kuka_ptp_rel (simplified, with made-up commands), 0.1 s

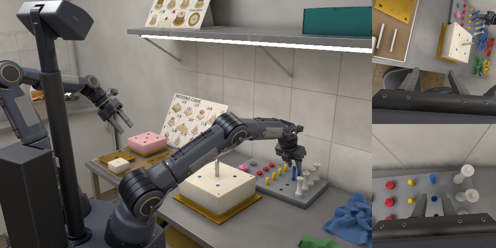R joints 25 55 1 41 -15 46 -8, 702 -518 101, 48 -13 -87, -26 -97 0, 30. L joints -16 -3 -6 113 16 56 -5, 383 110 285, 21 -57 -79, -15 -82 55, 64. Torso joints 531. Base. Camera -628 -757 749, 82 47 -33, 49 -87 -3

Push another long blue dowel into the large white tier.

R: PTP_REL {A1 0.06, A2 0.19, A3 0.00, A4 -0.08, A5 0.02, A6 -0.12, A7 -0.04}
